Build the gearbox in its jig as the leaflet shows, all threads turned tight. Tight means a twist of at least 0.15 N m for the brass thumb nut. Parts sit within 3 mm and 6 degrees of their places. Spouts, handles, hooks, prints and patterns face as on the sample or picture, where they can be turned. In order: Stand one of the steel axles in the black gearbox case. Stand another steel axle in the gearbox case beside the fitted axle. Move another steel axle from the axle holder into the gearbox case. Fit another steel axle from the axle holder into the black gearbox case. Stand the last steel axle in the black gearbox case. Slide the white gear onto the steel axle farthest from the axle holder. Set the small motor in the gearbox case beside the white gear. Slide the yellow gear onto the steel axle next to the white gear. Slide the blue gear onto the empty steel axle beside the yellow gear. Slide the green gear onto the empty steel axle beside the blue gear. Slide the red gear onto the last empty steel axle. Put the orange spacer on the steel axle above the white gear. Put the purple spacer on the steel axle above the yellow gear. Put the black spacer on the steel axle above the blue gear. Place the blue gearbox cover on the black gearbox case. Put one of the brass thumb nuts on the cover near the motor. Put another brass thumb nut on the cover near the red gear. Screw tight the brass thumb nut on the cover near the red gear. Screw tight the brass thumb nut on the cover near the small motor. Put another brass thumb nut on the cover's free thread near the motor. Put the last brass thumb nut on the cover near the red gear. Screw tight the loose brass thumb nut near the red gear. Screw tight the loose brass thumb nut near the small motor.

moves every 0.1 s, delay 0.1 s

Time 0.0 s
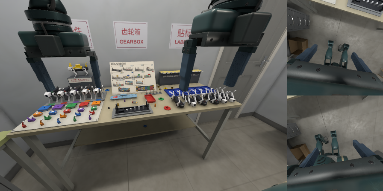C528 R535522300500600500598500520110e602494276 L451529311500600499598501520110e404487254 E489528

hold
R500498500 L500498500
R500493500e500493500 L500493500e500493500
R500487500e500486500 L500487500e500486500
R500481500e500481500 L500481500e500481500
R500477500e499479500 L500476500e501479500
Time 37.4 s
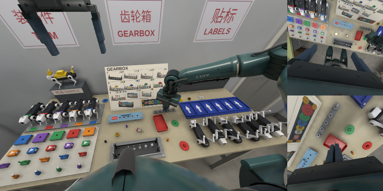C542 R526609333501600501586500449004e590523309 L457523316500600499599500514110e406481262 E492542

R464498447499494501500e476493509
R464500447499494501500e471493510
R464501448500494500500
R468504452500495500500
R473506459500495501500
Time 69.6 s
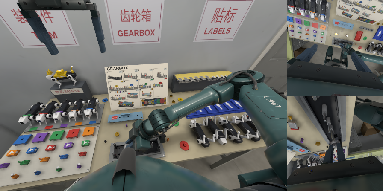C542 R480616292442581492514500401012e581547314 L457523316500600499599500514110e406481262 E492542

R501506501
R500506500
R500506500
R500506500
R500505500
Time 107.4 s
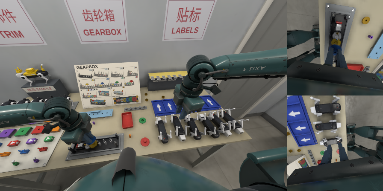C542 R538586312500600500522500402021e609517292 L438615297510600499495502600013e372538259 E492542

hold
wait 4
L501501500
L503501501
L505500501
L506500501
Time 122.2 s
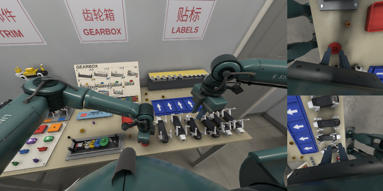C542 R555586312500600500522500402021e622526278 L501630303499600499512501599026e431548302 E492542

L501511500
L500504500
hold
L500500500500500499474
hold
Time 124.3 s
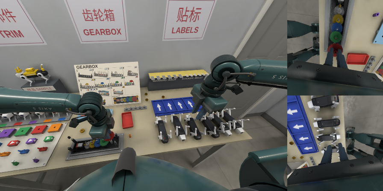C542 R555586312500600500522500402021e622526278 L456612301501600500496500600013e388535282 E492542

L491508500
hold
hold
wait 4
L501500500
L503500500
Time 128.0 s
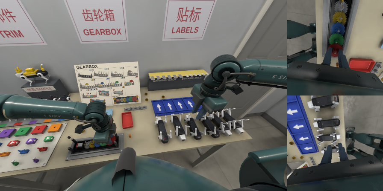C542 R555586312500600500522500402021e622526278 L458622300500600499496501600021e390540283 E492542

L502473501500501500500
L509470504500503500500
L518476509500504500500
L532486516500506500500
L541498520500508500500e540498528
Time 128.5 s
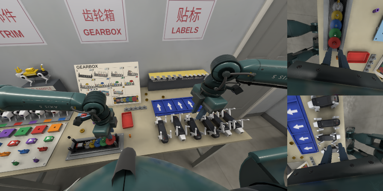C542 R555586312500600500522500402021e622526278 L463610304500600500500500600021e395535288 E492542

L537512518500507500500
L526522513500506500500
L513525507500504500500
L505521503501503500500
L502512501
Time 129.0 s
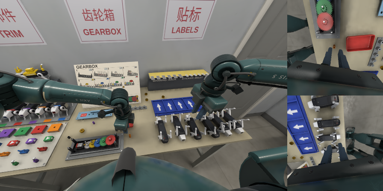C542 R555586312500600500522500402021e622525278 L478618311499600499511501599021e409540296 E492542

L500504500
hold
hold
hold
L503508499
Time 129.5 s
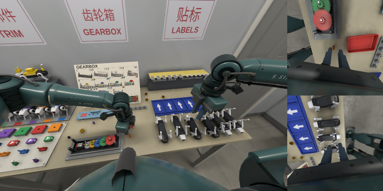C542 R555586312500600500522500402021e622526278 L478620311500600500512500599021e409540296 E492542

L505516498
L505521497499500500500
L504521497
L502518499
L501514500
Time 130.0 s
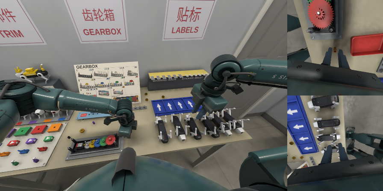C542 R555586312500600500522500402021e622526278 L480629309500600499512501599021e411545297 E492542

L501508500
hold
hold
L499500500500500500479
hold
L500500500
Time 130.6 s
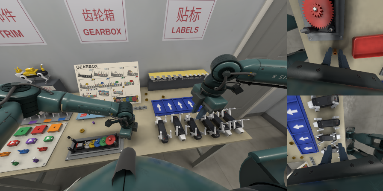C542 R555586312500600500522500402021e622526278 L480632309500600499512501599017e412548297 E492542

hold
hold
hold
L499491503
L497482508500499500500
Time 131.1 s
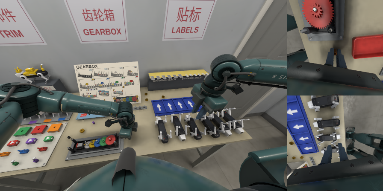C542 R555586312500600500522500402021e622526278 L480631310500600499512501599010e412547297 E492542

L488474517500498500500
L476471523500497500500
L461470521500496500500
L448474513500496500500e460480476
Re500498500 L441479501500495500500e455483468
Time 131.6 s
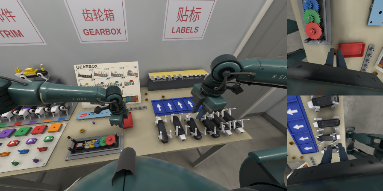C542 R555586312500600500522500402021e622525278 L467617319500600499507501600010e403540293 E492542

L438483490500495500500e452489460
L439488479500495500500e453492453
L444494470499495500500
L456499463499496501500
L468505460499497501500
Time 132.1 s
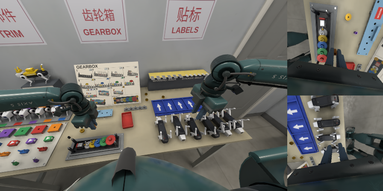C542 R555586312500600500522500402021e622525278 L435610309501600500498500600010e378534270 E492542

L482508468500498500500
L493508478500498500500
L498505490
hold
L500500500
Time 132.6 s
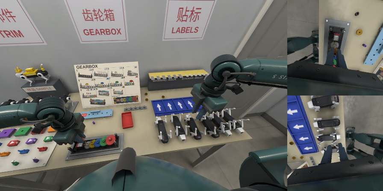C542 R555586312500600500522500402021e622525278 L428613297500600499495501600010e370537255 E492542

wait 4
L501501500
L502503500
L502505500
L502505500
L501505500
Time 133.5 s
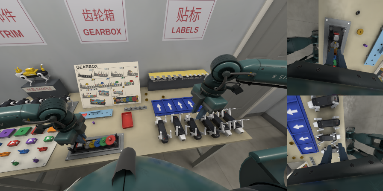C542 R555586312500600500522500402021e622525278 L429615297500600499495501600010e370537256 E492542

L500506500
L500506500
L500506500
L500506500
L500506500
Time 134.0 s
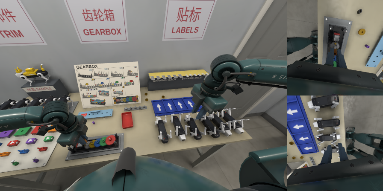C542 R555586312500600500522500402021e622525278 L430618297500600499495501600010e371539257 E492542

L500505500
L500505500
L500506500
L500506500
L500506500
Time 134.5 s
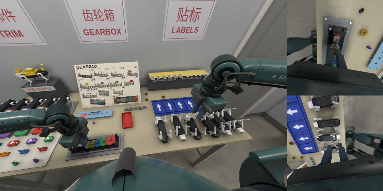C542 R555586312500600500522500402021e622525278 L429621297500600499495501600010e371540257 E492542

L500506500
L500505500
L500503500
Le501498503
hold
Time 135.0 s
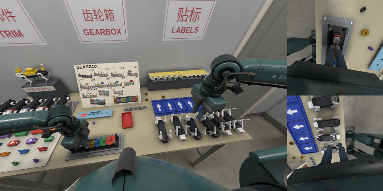C542 R555586313500600500522500402021e622525278 L429623297500600500495500600010e371541258 E492542

hold
L500501500500500500500
L500501500500500500510
L500501500500500500508
hold
hold
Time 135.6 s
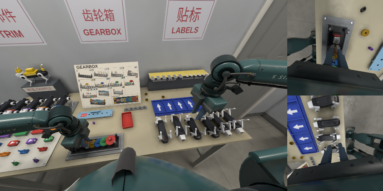C542 R555586312500600500522500402021e622525278 L429624297500600499495501600018e371540258 E492542

hold
hold
L500489500
L500478500500500500504
L499475504500498500500
L497478511500495500500
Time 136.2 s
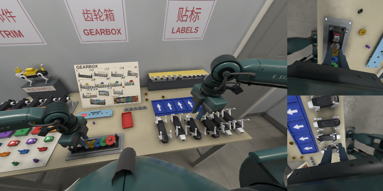C542 R555586313500600500522500402021e622525278 L429616297500600500494500600022e371538257 E492542

L492485524500491500500
L489492537500489500500
L487501547500487500500e512496523
L485508551500486500500
L486513546500487500500
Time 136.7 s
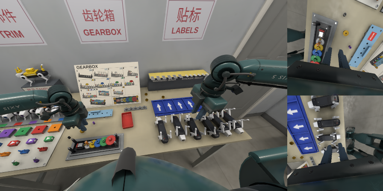C542 R555586312500600500522500402021e622525278 L423614318500600499473501596022e375536265 E492542

L489517537500490500500
L493517524501493501500
L496514512501496501500
L498508504
hold
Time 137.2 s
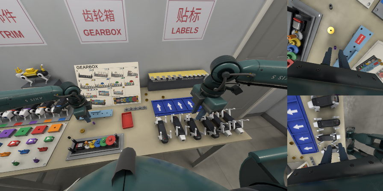C542 R555586312500600500522500402021e622525278 L420621329500600499461501592022e379540272 E492542

L500501499
hold
hold
L500500500
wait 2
L503508502
L506516504
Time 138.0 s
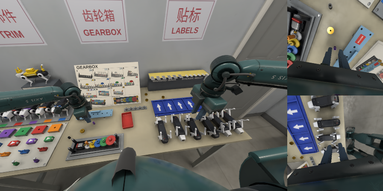C542 R555586312500600500522500402021e622525278 L420622329499600499462500592022e379540272 E492542

L505521503499499499500
L504522502
L502519501500500500500
L501514501
L500507501
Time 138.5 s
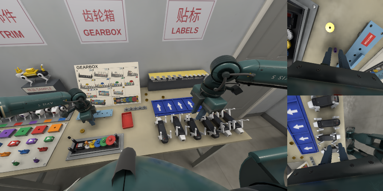C542 R555586312500600500522500402021e622525278 L422632330500600498461502592022e383545276 E492542

L500502500
hold
L500500500500500500478
hold
hold
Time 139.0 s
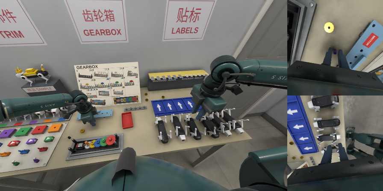C542 R555586312500600500522500402021e622525278 L422634331500600499461501592011e383546276 E492542

hold
hold
hold
L500486498500502500500
L502471495500504500500e493484493
L506463484500507500500e489480489
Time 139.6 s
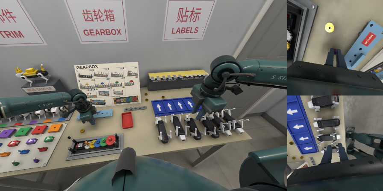C542 R555586312500600500522500402021e622525278 L423628330500600499464501593010e382543274 E492542

L511464471500511500500e487481482
L517468457500513500500e485483478
L520474446499514500500
L520484448499513500500
L518495454499511500500
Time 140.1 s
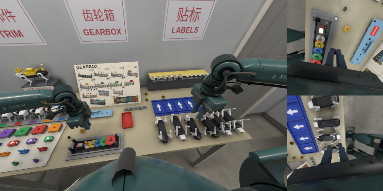C542 R555586313500600500522500402021e622525278 L431612307500600500486500599010e374535264 E492542

L512504468499508500500
L507510482500505500500
L503508493
L501503498
hold
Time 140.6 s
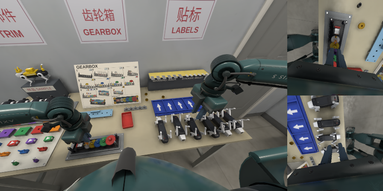C542 R555586312500600500522500402021e622525278 L435614298500600500495500600010e373536261 E492542

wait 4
L501501500
L502503500
L502505500
L503505500
L502505501
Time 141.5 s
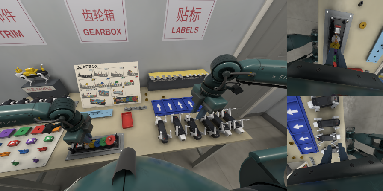C542 R555586312500600500522500402021e622525278 L436616297500600500495500600010e374537263 E492542

L501505501
L500506500
L500506499
L500506500
L500506500
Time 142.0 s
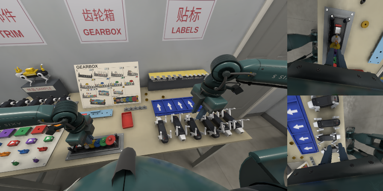C542 R555586312500600500522500402021e622525278 L436619298500600500495500600010e374539264 E492542

L500505500
L500505500
L500506500
L500506500
L500505500
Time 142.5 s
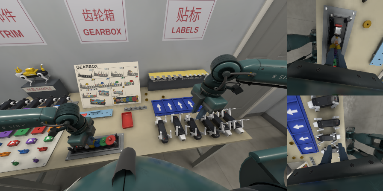C542 R555586312500600500522500402021e622525278 L436622298500600499495500600010e374540264 E492542

L500503500
hold
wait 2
L500500500500500500510
L500500500500500500508
hold
